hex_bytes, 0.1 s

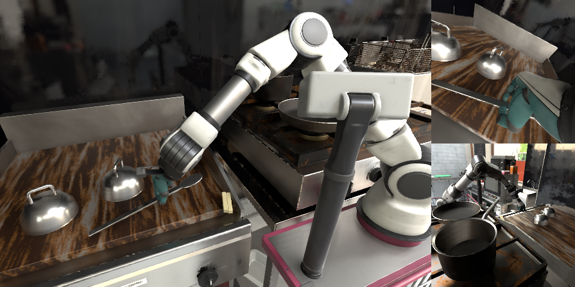R -165 445 514, -15 99 -7, -41 0 91, 5, tips 17 33 106, 18 61 109, 6 45 63, -10 43 55. Camera 497, 0 46 89, 100 1 0

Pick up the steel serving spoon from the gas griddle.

7EB7FC87F7FE7CF7FDFFF800800800800800800800800800800800800
